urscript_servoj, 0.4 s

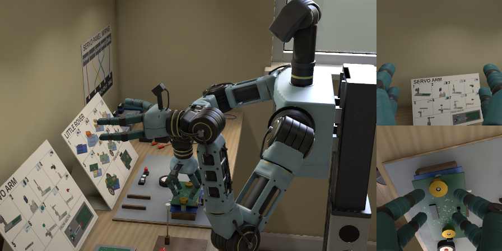R joints 69 19 -85 102 70 -100 92, 387 -29 95, -2 -13 -99, 98 -17 0, 37, tips 19 -26 131, 19 27 131, -19 26 131, -19 -26 131. L joints 24 29 38 136 58 -85 88, 471 373 485, 98 -19 -7, -19 -98 3, 112, tips 19 66 131, 19 -66 131, -19 -66 131, -19 66 131. Torso joints 679. Base. Camera 81 1598 980, 17 -91 -37, -98 -18 0
servoj([1.1960, 0.3320, -1.4784, 1.7855, 1.2217, -1.7424, 1.6043]) # right
rq_move(171) # right
set_thumb([0.019, -0.026, 0.131]) # right
set_index([0.019, 0.027, 0.131]) # right
set_middle([-0.019, 0.026, 0.131]) # right
set_ring([-0.019, -0.026, 0.131]) # right
servoj([0.4208, 0.5062, 0.6689, 2.3699, 1.0120, -1.4908, 1.5409]) # left
rq_move(0) # left
set_thumb([0.019, 0.066, 0.131]) # left
set_index([0.019, -0.066, 0.131]) # left
set_middle([-0.019, -0.066, 0.131]) # left
set_ring([-0.019, 0.066, 0.131]) # left
set_torso([0.679])
set_base([0.000, 0.000, 0.0000])

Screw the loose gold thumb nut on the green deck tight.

servoj([1.3044, 0.3371, -1.5955, 1.8381, 1.1703, -1.6382, 0.7109]) # right
rq_move(172) # right
set_index([0.019, 0.026, 0.131]) # right
set_base([0.000, 0.000, 0.0001])
